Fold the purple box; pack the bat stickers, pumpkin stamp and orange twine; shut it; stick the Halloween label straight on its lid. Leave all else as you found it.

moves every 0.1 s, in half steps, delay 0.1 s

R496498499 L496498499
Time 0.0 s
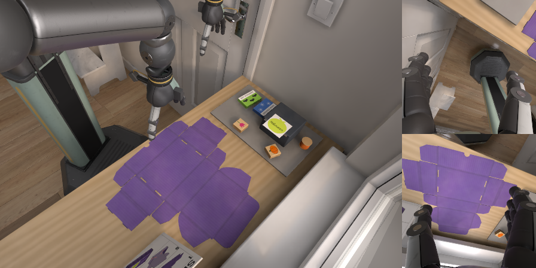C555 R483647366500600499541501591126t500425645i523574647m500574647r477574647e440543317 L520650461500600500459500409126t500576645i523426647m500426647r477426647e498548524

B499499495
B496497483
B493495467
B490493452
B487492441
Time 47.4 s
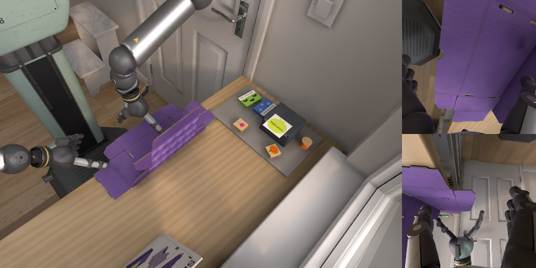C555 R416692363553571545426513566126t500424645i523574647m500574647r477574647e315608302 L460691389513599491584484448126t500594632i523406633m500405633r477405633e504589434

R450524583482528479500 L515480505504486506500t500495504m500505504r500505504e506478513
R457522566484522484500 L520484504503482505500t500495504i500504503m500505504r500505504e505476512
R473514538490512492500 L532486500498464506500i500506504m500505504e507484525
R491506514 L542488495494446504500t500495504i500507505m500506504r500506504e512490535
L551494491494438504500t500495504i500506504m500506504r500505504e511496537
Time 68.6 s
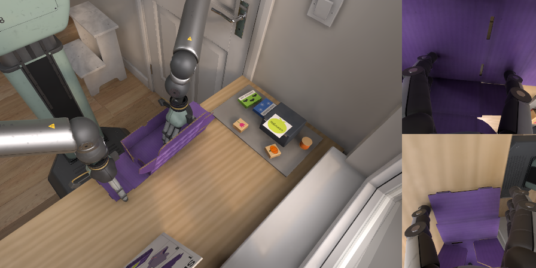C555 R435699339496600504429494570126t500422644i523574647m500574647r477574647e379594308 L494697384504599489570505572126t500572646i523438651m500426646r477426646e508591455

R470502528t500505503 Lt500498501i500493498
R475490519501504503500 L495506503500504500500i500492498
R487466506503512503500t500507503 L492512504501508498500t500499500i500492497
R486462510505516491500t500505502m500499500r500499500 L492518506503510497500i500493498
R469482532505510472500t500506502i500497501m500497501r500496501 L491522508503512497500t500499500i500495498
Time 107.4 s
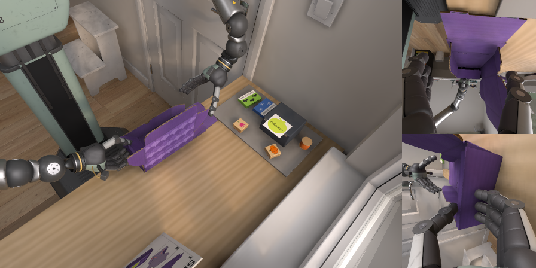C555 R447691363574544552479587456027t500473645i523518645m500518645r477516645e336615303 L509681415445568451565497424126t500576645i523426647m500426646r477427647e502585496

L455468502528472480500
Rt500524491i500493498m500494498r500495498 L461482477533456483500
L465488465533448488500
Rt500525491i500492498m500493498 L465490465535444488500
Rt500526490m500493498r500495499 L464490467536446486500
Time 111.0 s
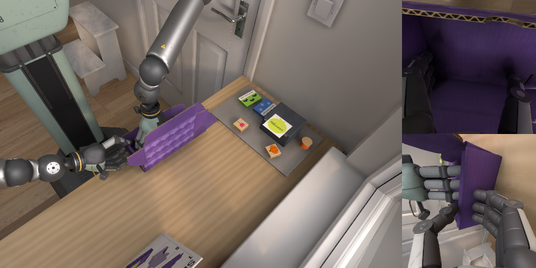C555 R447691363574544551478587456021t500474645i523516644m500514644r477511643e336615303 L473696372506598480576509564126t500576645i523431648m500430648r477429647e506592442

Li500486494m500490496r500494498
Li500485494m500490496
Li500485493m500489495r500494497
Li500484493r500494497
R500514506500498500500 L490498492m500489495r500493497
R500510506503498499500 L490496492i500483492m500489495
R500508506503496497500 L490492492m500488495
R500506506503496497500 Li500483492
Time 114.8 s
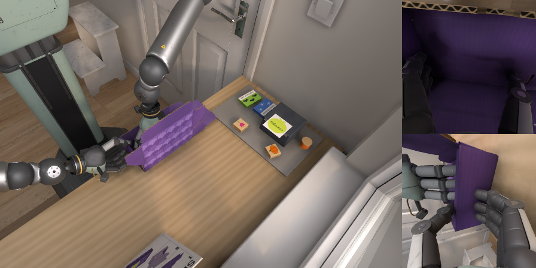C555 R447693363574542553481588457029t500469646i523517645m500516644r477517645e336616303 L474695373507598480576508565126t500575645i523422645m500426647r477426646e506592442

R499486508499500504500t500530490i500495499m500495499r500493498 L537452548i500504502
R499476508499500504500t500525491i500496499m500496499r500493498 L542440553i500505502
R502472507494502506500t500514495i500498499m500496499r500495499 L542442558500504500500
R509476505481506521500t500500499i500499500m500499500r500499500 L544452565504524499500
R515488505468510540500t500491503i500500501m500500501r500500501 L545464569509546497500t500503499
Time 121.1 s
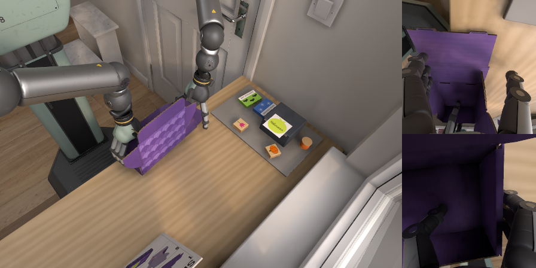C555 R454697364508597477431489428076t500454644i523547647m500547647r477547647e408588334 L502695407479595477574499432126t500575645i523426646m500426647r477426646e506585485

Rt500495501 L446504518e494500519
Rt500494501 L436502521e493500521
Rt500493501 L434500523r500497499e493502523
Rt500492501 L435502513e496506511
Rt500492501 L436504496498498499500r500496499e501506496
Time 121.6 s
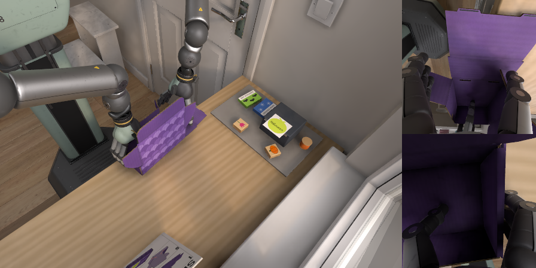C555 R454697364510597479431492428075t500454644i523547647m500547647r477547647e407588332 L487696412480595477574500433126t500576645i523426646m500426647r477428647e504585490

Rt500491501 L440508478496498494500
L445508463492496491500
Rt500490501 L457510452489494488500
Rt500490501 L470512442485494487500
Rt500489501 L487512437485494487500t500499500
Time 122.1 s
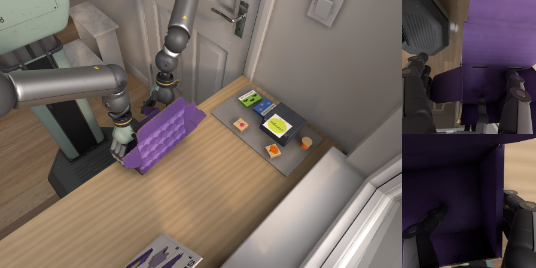C555 R453697364510597479431492428076t500453644i523547647m500547647r477547647e406588332 L473699403488595470576490436126t500576645i523426646m500426647r477424646e505589485

Rt500489501 L502510442489496488500r500501501
L507504458492496491500r500504502
R496518505t500488501 L507498477497496497500r500511506
Rt500487500 L506486513507498504500r500514507
Rt500486500 L512474548515500511500r500516508
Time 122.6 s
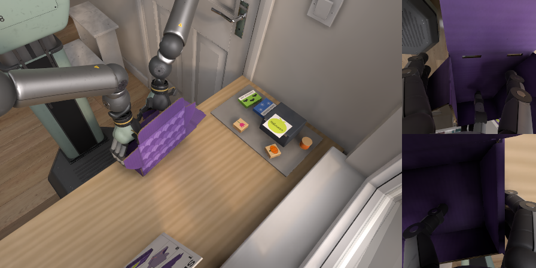C555 R454697364510597478431491429076t500454645i523547647m500547647r477548647e407588332 L472700396492593464575482437126t500574645i523426646m500426647r477416642e506593479

L524472575518502516500t500502499r500514506
Rt500487500 L537476588516504516500r500509503
L535484593511504510500t500501500
Rt500488499 L525490598506502506500r500498499
Rt500487499 L508496597r500494498
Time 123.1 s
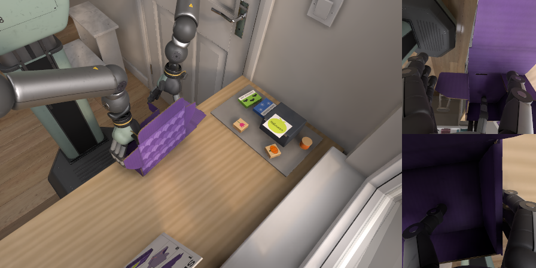C555 R454697364510597479431492428078t500452645i523547647m500547647r477548647e406588332 L479694416480595476574498433126t500576645i523426646m500426647r477433649e502586494

L495498593r500493497
L469500582
L448502569502500501500r500498499
Rt500486499 L441502533
L444504497
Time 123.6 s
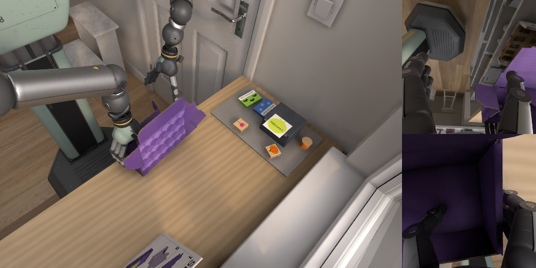C555 R453697364510597479431491429078t500451645i523547647m500547647r477548647e406588332 L472694439480595477574500433126t500576645i523426646m500426647r477426647e490583516

L448506466
L454504454
L471502467
L491500489
hold
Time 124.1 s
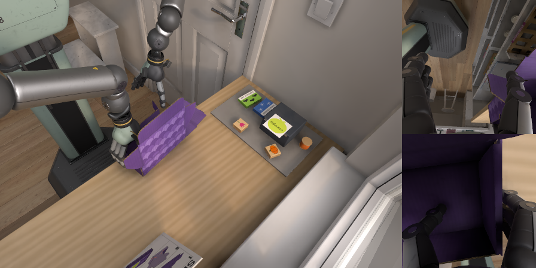C555 R453697363510597479431492428079t500451645i523547647m500547647r477548647e406588332 L461695431480595477574500433126t500576645i523426646m500426647r477426647e495586509

hold
L485496520506500500500t500498500i500501500m500501500r500501500
L471494539513500498500t500493502i500504501m500503501r500503501
L456494532516500497500t500499500i500502500m500501500r500501500
L449496509516500495500t500497500i500504500m500504500r500504500
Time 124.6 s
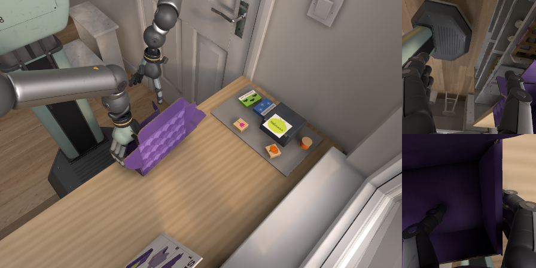C555 R453697364510597479431491428079t500451645i523547647m500547647r477548647e406588332 L457694437480597483574503433126t500573646i523428647m500427647r477428647e495586509

Rt500487499 L455498477513500492500t500497499i500504499e551522395
L465502451510500489500i500504500m500504500r500504500e557528365
R496514505 L487506437502500486500t500496501m500501500e541526374
R496510507t500488499 L507508433495498488500t500488503i500507502m500506502r500507502
R495504509 L528510440493498489500t500481503i500512502m500511502r500511502
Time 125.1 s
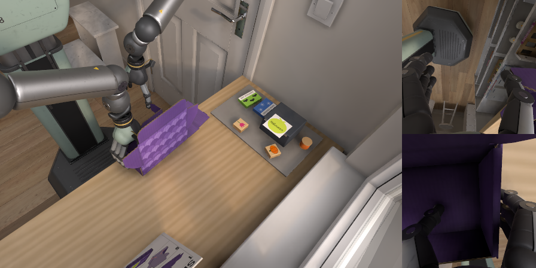C555 R454697363510597479430491429084t500445644i523547647m500547647r477548647e406588332 L449695427490599490575501434116t500566647i523433647m500432647r477433647e505592484

R494500506t500497500 L536508453494498492500t500485502i500510502m500509502r500509502
Rt500501501 L529504469t500511496i500495499m500497498r500496498
Rt500505501 L514500483t500520495r500492498
Rt500507501 L505500491t500518495
Rt500509501 L507500492t500508498
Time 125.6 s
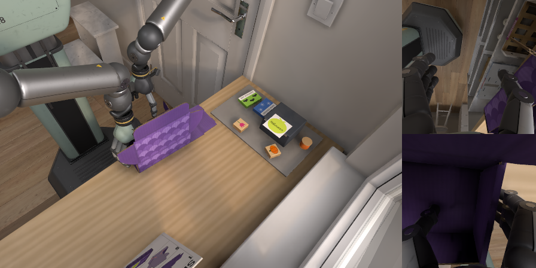C555 R454697365508597478431490428090t500440644i523547647m500547647r477548647e407588334 L456697418494599486576495435113t500565646i523435647m500435647r477435647e507593476

Rt500511501 L509498492
Rt500512501 L507498492
Rt500512501
Rt500512501 L499500497
Rt500511501
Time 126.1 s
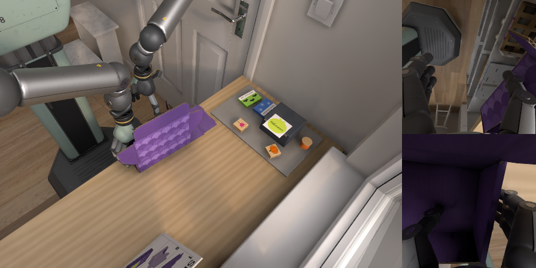C555 R454697365508597478431490428082t500447645i523547647m500547647r477548647e408588334 L457697416494599486576495435119t500570645i523433647m500433647r477433647e507593475

Rt500510501
Lt500499500
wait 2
Rt500506500 L496500499
hold
Rt500505500
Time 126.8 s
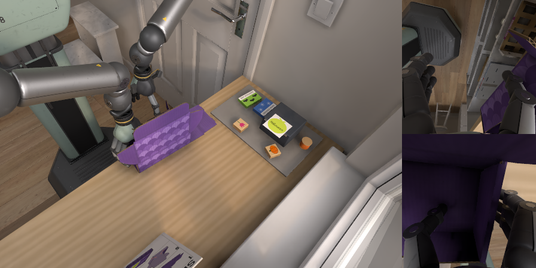C555 R454697365508597478431490428077t500453645i523547647m500547647r477548647e407588334 L457697416494599486576495435118t500569645i523433647m500433647r477433647e507593475

Rt500504500 L498498499
hold
R495506496t500503500 L506496513500508500500
R495512496 L521494540503520503500
R495514496t500502500 L533492561506526506500
Rt500501500 L536492564508528507500
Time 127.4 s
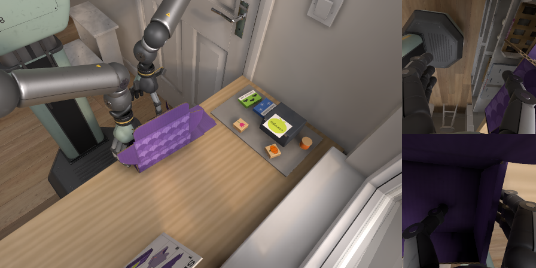C555 R454697365509597478431490428076t500454645i523547647m500547647r477548647e407588334 L460696421491599488569498428118t500569645i523433647m500433647r477433647e506591481

L545494557506524508500
Rt500499501 L553496543499516508500
R493512496 L563498527492508510500
Rt500498501 L569500508487502513500
Rt500498501 L568502486487498513500
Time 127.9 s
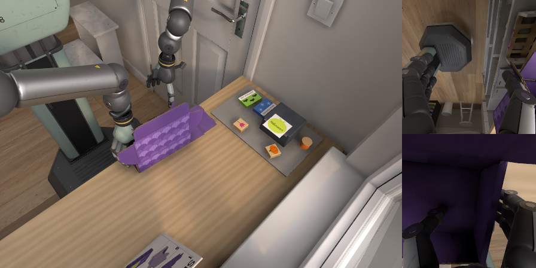C555 R454697365509597479431491428076t500453645i523547647m500547647r477548647e407588333 L475695433481598490557502418118t500569645i523433647m500433647r477433647e499586501

Rt500498501 L560502465488498511500t500501500
Rt500497501 L545502445492498506500e521496463
L523502436496500501500
L503500427500500500500
Rt500496501 L480500432505502504500t500501499
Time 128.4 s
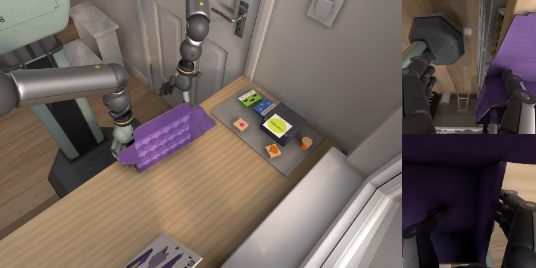C555 R454697365509597479431491428077t500453645i523547647m500547647r477548647e407588333 L487696420475595482557500418118t500569645i523433647m500433647r477433647e502585497

L462496443510504508500
Rt500496501 L447492457514506509500
Rt500496501 L434486476517506512500
Rt500495501 L429486500517506512500
L446490510512506508500
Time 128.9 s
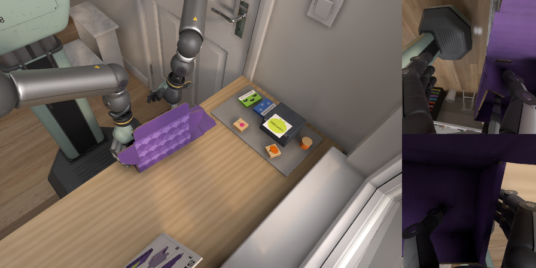C555 R454697365509597479431491428077t500452645i523547647m500547647r477548647e407588333 L474694409466594494554514417119t500570644i523433647m500433647r477433647e507587477

L472494508507504504500
L493498502t500499501
Rt500495500
Rt500494500 Lt500498501
hold
L516498497493498496500
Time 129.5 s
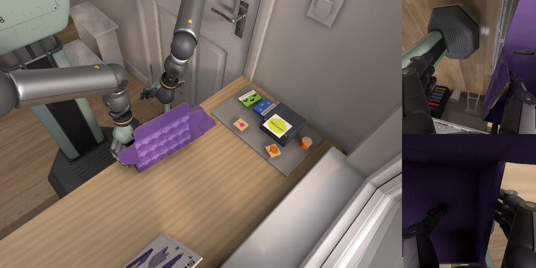C555 R454697365509597479431491428078t500452645i523547647m500547647r477548647e407588333 L469693411464593499551519416120t500570645i523433647m500433647r477433647e508588473

L546498494483494488500e494486544
Rt500494500 L566492503480492485500t500498501
L576484518481492487500t500499500
L581480524491496489500
L582484520504498489500t500501500
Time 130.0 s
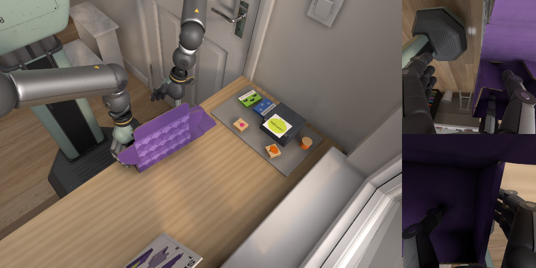C555 R453697364509597479431491428078t500451645i523547647m500547647r477548647e407588333 L482691411473595485557504418118t500569645i523433647m500433647r477433647e506585486

L589486512513500487500t500501500
Rt500493501 L590488508517502487500
L587492497518502485500
L571504481518500485500e518490426
L562514465516500484500
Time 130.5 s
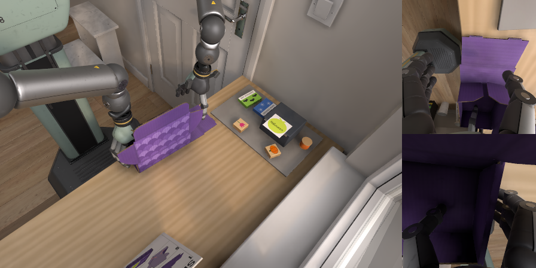C555 R453697364509597479431491428078t500451645i523547647m500547647r477548647e407588332 L506688415484599495557505418119t500569645i523433647m500433647r477433647e507582482

Rt500493500 L555520453514500482500
L538520460511500485500
hold
L501500496501500496500
hold
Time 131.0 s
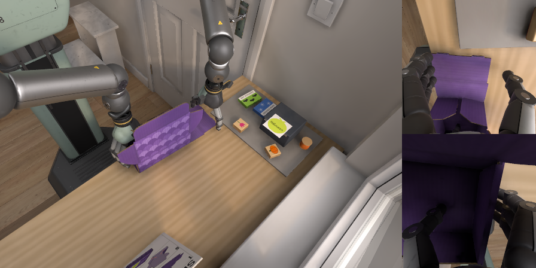C555 R453697364509597479431491428079t500451645i523547647m500547647r477548647e407588332 L519692406495600506557507418119t500569645i523433647m500433647r477433647e509582464

hold
R498506499 L496514507
R498500499 L492526512
R497494501 L492528512
R497488501 L493518508
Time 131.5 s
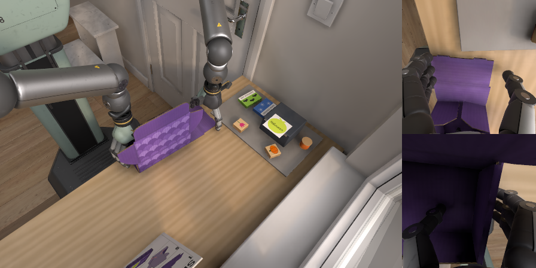C555 R453697364509597479431490428081t500449645i523547647m500547647r477548647e407588333 L518695407496600506558507419119t500569645i523433647m500433647r477433647e509584464

Rt500501500 L488508511
Rt500504500 L484502516
Rt500505500 L483500520t500499500
L483500520
L483500520t500498500
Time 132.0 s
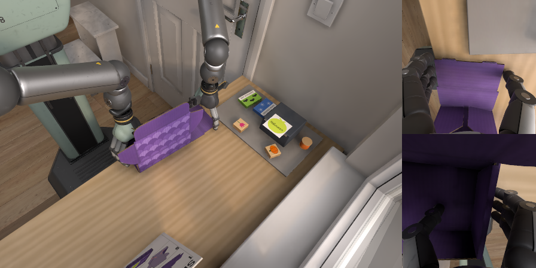C555 R453695364507597477431488428082t500448645i523547647m500547647r477548647e408587334 L516698411497600505558506418120t500570645i523433647m500433647r477433647e509585468

L483500520
L483500520
L484496516502498501500t500497501
L489478509502488501500
L491460503497478501500i500501500r500501500
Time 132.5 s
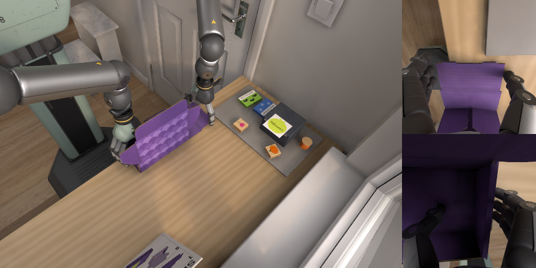C555 R453696364507597477431488428080t500450645i523547647m500547647r477548647e408587334 L512698416496600505558506419119t500570644i523433647m500433647r477433647e508585473

L472472522479482506500t500499500
L450496549460490512500m500501500
L438512568451496516500t500498500m500502500
L433516571447498514500t500494502i500502501m500504501r500502501
L431518570444498516500t500499500i500499500m500501500r500499500
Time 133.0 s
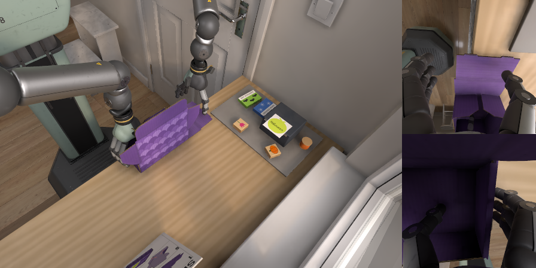C555 R453696364507597477431488428080t500450645i523547647m500547647r477548647e408587334 L503694424489598481568494427116t500567645i523434647m500434647r477434647e500584500

L432518568443498515500t500495501i500502500m500502500r500502500
L437518566443498513500t500502499i500499499m500500499r500499499
L440518569448498512500t500499500m500501500
L464508545467500506500t500492501i500504501m500505501r500504501
L486502518487500502500t500501500i500501500m500501500r500501500
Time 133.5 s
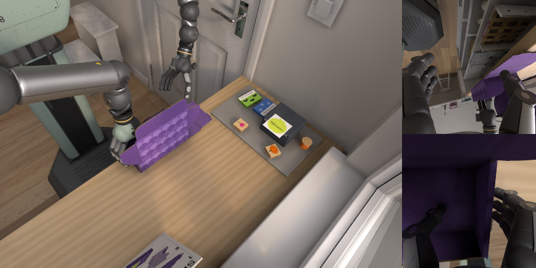C555 R453695364507597477431488428080t500450645i523547647m500547647r477548647e408587334 L485699442477575437572469437111t500565646i523435647m500436647r477434647e482581525

Lt500502499m500499500
hold
L497500501
hold
hold
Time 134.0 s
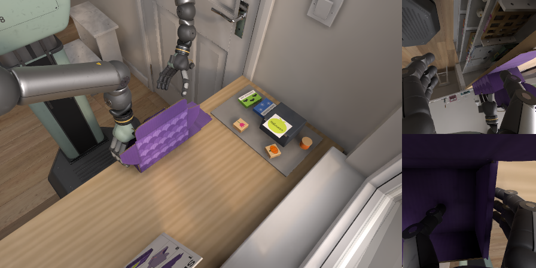C555 R453696364507597477431488428080t500450645i523547647m500547647r477548647e408587334 L484700444477571433572466439111t500565645i523436647m500437647r477436647e481580526

R496498501
hold
hold
R498498499
hold
R500500506500506500500 L500512500t500499500
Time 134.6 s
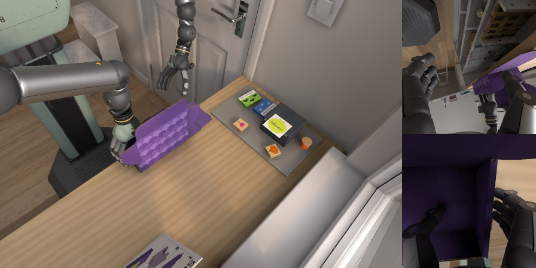C555 R453695364507597477431488428080t500450645i523547647m500547647r477548647e408587334 L484700444477571433572466439111t500565645i523436647m500436647r477436647e481580526

R503504518500518500500 L504536501504502499500t500495501i500502500m500502500r500502500
R504510520500520500500 L510550501507504498500t500499500i500501500m500501500r500501500
R503516511 L513552498507504498500t500499500
R499516504 L517540487505502497500t500491502i500504501m500504501r500504501
Rt500498500 L526520471503500499500t500501500i500501500m500501500r500501500
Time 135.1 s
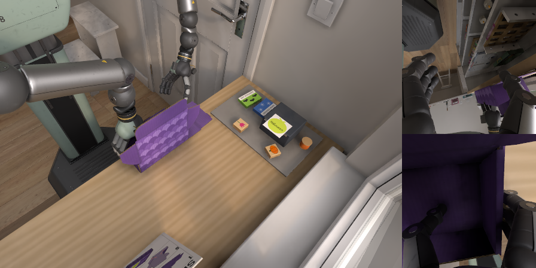C555 R454697368505597477424489436077t500453645i523547647m500547647r477548647e410589337 L486710444476573436570468436108t500563645i523437647m500438647r477437647e488585518

Rt500497500 L534504461t500498500i500504500m500503500r500504500e514518477
Rt500496500 L536500459t500496500i500502500m500502500r500502500e510518482
L526488471t500486501i500507501m500507501r500507501
Rt500495501 L514464483t500473500i500513501m500513501r500513501
L506446494502502501500t500475499i500513501m500514501r500513501
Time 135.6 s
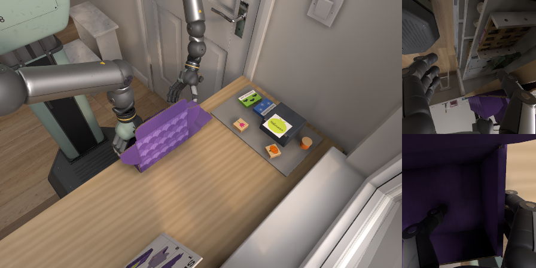C555 R455697368507597478424491436076t500453644i523547647m500547647r477548647e409590336 L494712435476574437570469436098t500557646i523441647m500441647r477441647e492589512

Rt500494501 L503438499506508506500t500474497i500514500m500515500r500515500
Rt500494501 L504438495510516509500t500487497m500509499r500509499
Rt500494501 L506436494512522514500t500524498i500492498m500491498r500492498
Rt500493501 L505438491511524512500t500532499i500491499m500490499r500490499
L502438482504526499500t500534497i500491499
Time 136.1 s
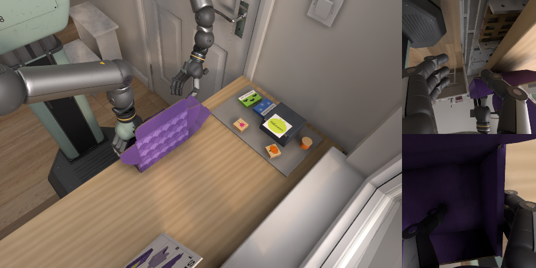C555 R454697368507597478424491436077t500453645i523547647m500547647r477548647e409590336 L496696434465576445565478428058t500532645i523456648m500457647r477457647e490584516

Rt500492501 L495444471495528488500t500511498i500507500m500507500r500507500
L490454465490528478500t500504498i500506500m500505500r500506500
L490464461485530474500t500487501i500502500m500502500r500503500
Rt500492500 L492472460483534474500t500475500i500505500m500505500r500505500
Rt500492500 L494478460484536472500t500468498i500509499m500509499r500509499
